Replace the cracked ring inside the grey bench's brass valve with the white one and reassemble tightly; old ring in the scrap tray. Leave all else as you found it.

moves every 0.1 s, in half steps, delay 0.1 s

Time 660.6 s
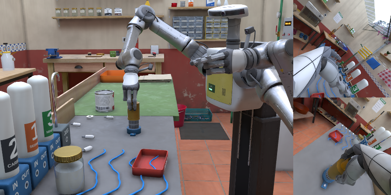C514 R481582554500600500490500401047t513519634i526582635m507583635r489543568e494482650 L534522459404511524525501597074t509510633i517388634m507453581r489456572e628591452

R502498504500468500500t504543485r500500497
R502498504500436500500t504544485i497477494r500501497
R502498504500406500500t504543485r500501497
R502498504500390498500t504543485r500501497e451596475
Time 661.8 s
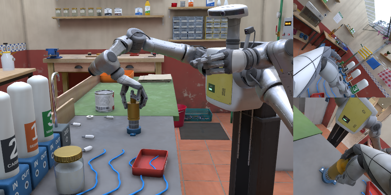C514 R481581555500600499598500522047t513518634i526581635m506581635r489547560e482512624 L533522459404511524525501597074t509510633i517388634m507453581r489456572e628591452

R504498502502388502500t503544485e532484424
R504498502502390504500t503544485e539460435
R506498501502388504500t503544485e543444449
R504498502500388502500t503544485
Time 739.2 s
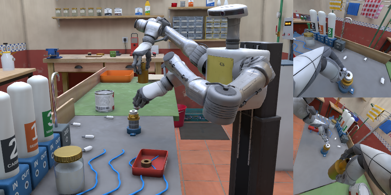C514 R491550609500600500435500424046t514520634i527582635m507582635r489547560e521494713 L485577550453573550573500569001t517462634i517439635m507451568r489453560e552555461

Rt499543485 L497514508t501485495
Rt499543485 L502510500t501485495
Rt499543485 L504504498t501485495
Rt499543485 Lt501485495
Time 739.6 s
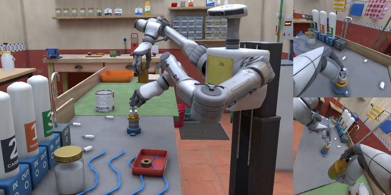C514 R491550608500600500435500424046t514520634i527582635m507582635r489547560e521494714 L482579553450572548569500572001t517462634i517439635m507451568r489453560e546557466

Rt499543485 Lt501485495
Rt499543485 L502498500t501485495
Rt499543485 Lt501485495
Rt500543485 Lt501485495
Rt500543485 L506500499t501485495
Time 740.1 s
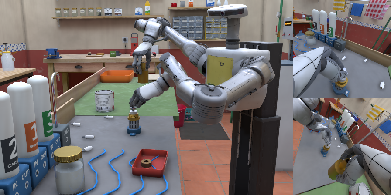C514 R491550609500600500435500424046t514520634i527582635m507582635r489547560e521494714 L482579553450572548569500572001t517462634i517439635m507451568r489453560e547557466

Rt500543485 L506504499t501485495
Rt500543485 L504510500t502485495
Rt500543485 L504514500t502485495
Rt500543485i496477495 L504514500t502485495
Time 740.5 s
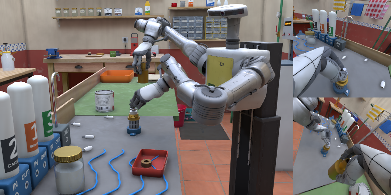C514 R491550609500600500435500424046t514520634i527582635m507582635r489547560e521494714 L482581553450572548569500572001t517462634i517439635m507451568r489453560e547558466

Rt500543485 L504512500t502485495
Rt500543485 L502512500t502485495
Rt500543485 L504514500t501485495
Rt500543485 L502516500t501485495
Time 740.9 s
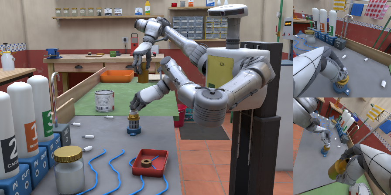C514 R492550609500600500435500424046t514520634i527582636m507582635r489547560e521494714 L482583553449572548569501572000t517462634i517439635m507451568r489453560e547559466

Rt500543485 L502512498t501485495
Rt500543485 L502506498t501486495
Rt500543485 L502500500t501486495
Rt500543485 Lt501486495
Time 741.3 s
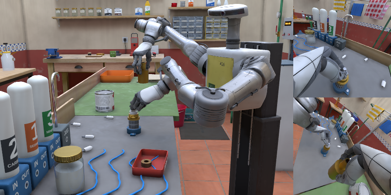C514 R491550609500600500435500424046t514520634i527582636m507582635r489547560e520494713 L482583553449572548569500572000t517461633i518439635m507451568r489453560e548559465

Rt500543485 Lt501485495
Rt500543485 Lt501485495
Rt500543485 Lt501485495
Rt500543485 Lt501491497i502509497
Rt500543485 Lt500498500i500502500
Rt501543485 Lt500501500i500499500
Rt501543485
Rt501543485 Lt500501500
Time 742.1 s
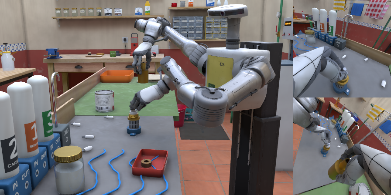C514 R491550609500600500435500424046t514520634i527582636m507582635r489547560e521494714 L482583553450572548569500572003t516463634i518437635m507451568r489453560e547559466

Rt501543485 Lt500501500i500499500
Rt501543485 Lt500501500
Rt501543485 Lt500501500i499499500
R501496494500498500500t501543485 L502492500
R500498480500496500500t501543485 L502478500
R496502460498492500500t501543485 L505460493
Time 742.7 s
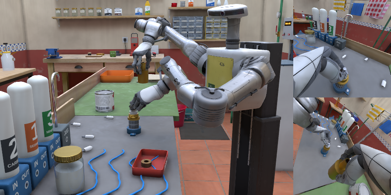C514 R491550608500600500435500424046t514520634i527582636m507582635r489547560e520494713 L482583553450572548569500572005t516464634i517436635m507451568r489453560e547559466

R491504437498486500500t501543485 L512442479
R487504417498480498500t501543485 L526440457i500499500m500501503r500501503
R485506399498476498500t501543485e436480412 L541452431t500501500i500498500m500502505r500503506
R482508391496476500500t501543485e435486404 L551468410m499501508r500503507
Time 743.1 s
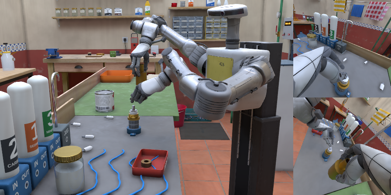C514 R489551596501600499443500418046t514520634i527582636m507582635r489547560e511491703 L484572549450572547569500573005t516465634i517435635m507452568r489453561e550552462

R484508389496476500500t501543485e435498402 L558484401i500498500m499500505r500502507
R482508391496474500500t501543485e437510404 L558498401t500501500m500500503
R482508393496474498500t501543485e441520404 L556508405m500500502
R481512403496478498500t501543485e446528411 L552514408m500500502r500500501
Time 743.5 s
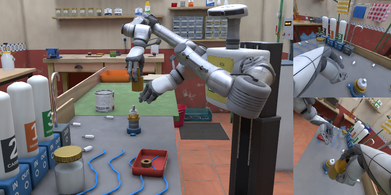C514 R484554573502600498459499409046t514520634i527582636m507582635r489547560e498490682 L495569529450572547569500572007t516466634i517433635m507453575r489457570e574546447

R486522423496482500500t501543485e456532426 L549522416m500500502
R492534449496488500500t501543485e468530447 L541524433m500500502
R497546476496494500500t501543485e479528470 L529520455m500500502r500500501
R498552496t501543485e484526486 L517514474m500500502
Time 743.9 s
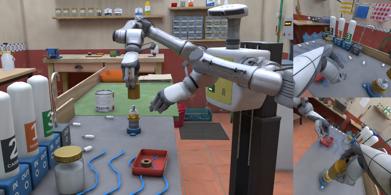C514 R481559555504600498472499404046t514520634i527582636m507582635r489547560e489495666 L505573511450572548569500572007t516466634i517432635m507453578r489457571e604539440

R498550504t501543485e487522491 L507506491m500500502
R500544504t502543485e489518491
R502534502t502543485e491516491
R504524502t502543485e493514493
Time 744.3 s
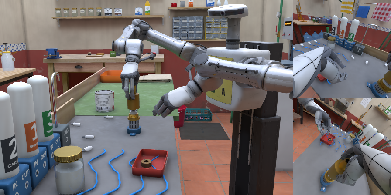C514 R481570554504600496472498404046t514520634i527582636m507582635r489547560e486499664 L507575507450572548569500572007t516466634i517432635m507453580r489457572e611537439

R502512504t502543485e496508496
Rt502543485
Rt502543485 L502498504
Rt502543485
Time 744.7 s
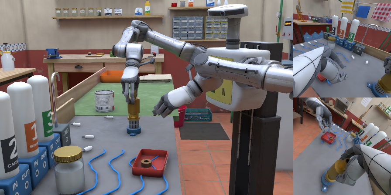C514 R481574554504600496472497404046t514520634i527582636m507582635r489547560e486500663 L508575507450572548569500572007t516466634i517432635m507453580r489457572e611537439

R502496502t502543485
Rt502543485
Rt502543485
Rt502543485
R501496506t502543485 L502498504
Rt502543485
Rt502543485 L500498504
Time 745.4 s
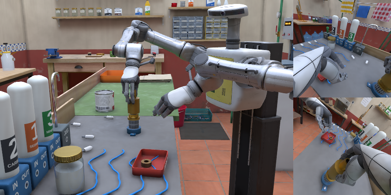C514 R481574555503600496472497404046t514520634i527582636m507582635r489547560e486500664 L508575507450572548569500572007t516466634i517432635m507453580r489457572e611537439

Rt502543485
Rt502543485
Rt502543485
R502500504t502543485
R502502504t502543485
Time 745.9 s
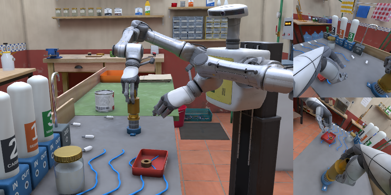C514 R481574555503600496472497404046t514520634i527582636m507582635r489547560e486500664 L507575507450572548569500572007t516466634i517432635m507453580r489457572e610537439

R502502504t502543485
R502502502t502543485
R502504502t502543485
R500506502t503543485
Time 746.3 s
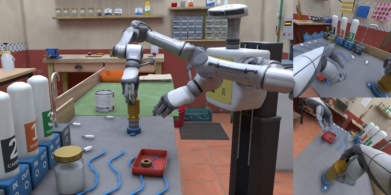C514 R481576555503600496472497404046t514520634i527582636m507582635r489547560e485501664 L507575507450572548569500572007t516466634i517432635m507453580r489457572e611537439

R500508504t503543485
R502510504t503543485
Rt503543485
R502502504t503543485
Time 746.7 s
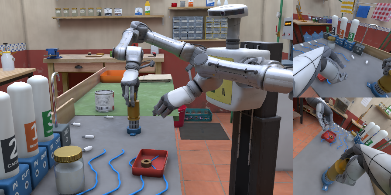C514 R481578555503600496472497404046t514520634i527582636m507582635r489547560e485502663 L508575507450572548569500572007t516466634i517432635m507453580r489457572e611537439

Rt503543485m499478493 L502498504
Rt503543485
R502504504t502537488i497480495m499481494
R502502504t500516497i499492499m500492498
Rt500499500i500501500m501500500
R502500504m501500500
Ri500501500m501501500
R502502502502500502500t500500499
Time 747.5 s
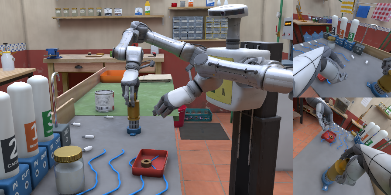C514 R481578555503600496472497404050t513518634i527584636m507584636r489547560e485502663 L508575507450572548569500572007t516466634i517432635m507453580r489457572e610537439

R504506502504500504500t500504500i499497499m500498499r500497508
R504510502505500506500t502521497i498489498m499489497r500497509
R504510502505500506500t503537491i497481497m499482495r500498505
R504510502t505544485i497478495m499479493r500501497
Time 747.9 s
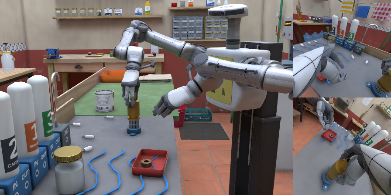C514 R481578554501600498472498404049t513518634i526583635m507583635r489544567e485500662 L508575508450572548569500572007t516466634i517432635m507453580r489457572e610537439

Rt504543485m500480494r500500497
Rt504544485i498478495m500479494r500501497
Rt504543485r500501497
R502510502502500500500t504543485
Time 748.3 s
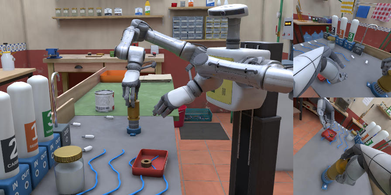C514 R481578554500600499472499404046t514520634i526582635m506582634r489544565e485500661 L508575508450572548569500572007t516466634i517432635m507453580r489457572e610538439

R504508502502512500500t504544485r500501497
R504504502502528498500t504544485r500501498
R504504502502550498500t504544485e527436453
R504506504502570500500t504544485e526440439
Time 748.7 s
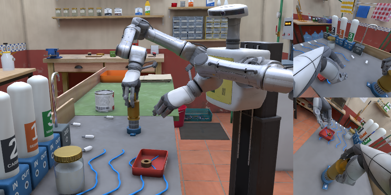C514 R481578554500600500463500407046t513520634i527582635m507582635r489546561e487496659 L508575508450572548569500572007t516466634i517432635m507453580r489457572e610538439

R504504502502584502500t504544485e517462432
R504504502500598502500t504543484
R504504502500608500500t504544484i496479495
R502504502502612500500t504543485e523480381
